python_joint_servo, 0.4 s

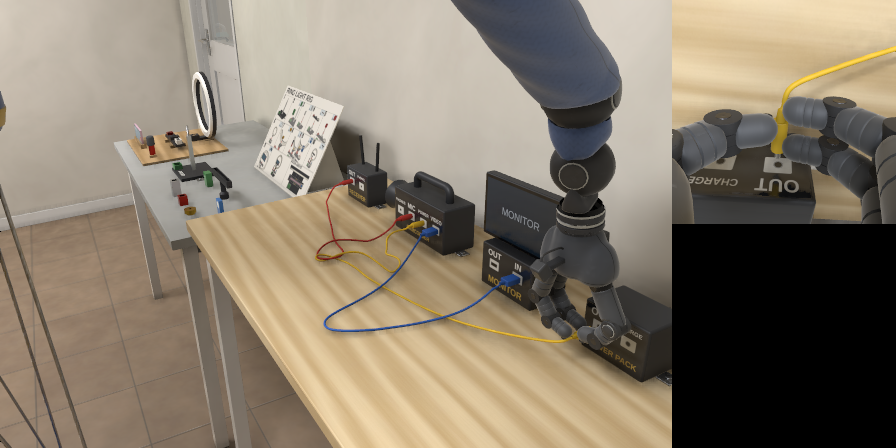R joints 53 91 -93 81 -45 3 26, 438 -947 51, 9 -6 -99, 56 83 0, 3, tips 0 -16 159, 15 8 160, -15 10 161. Torso joints 884. Base. Camera -353 -1015 558, 79 46 -40, 48 -87 -5
arm.servo_j([0.930, 1.595, -1.616, 1.412, -0.793, 0.057, 0.457])
arm.gripper.move(0.003)
arm.move_thumb(0.000, -0.016, 0.159)
arm.move_index(0.015, 0.008, 0.160)
arm.move_middle(-0.015, 0.010, 0.161)
torso.move(0.884)
base.move(0.000, 0.000, 0.000)

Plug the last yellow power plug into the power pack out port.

arm.servo_j([0.936, 1.572, -1.605, 1.372, -0.818, 0.071, 0.435])
arm.gripper.move(0.000)
arm.move_thumb(0.000, -0.008, 0.155)
arm.move_index(0.015, 0.003, 0.157)
arm.move_middle(-0.015, 0.001, 0.156)
base.move(0.000, 0.000, -0.001)
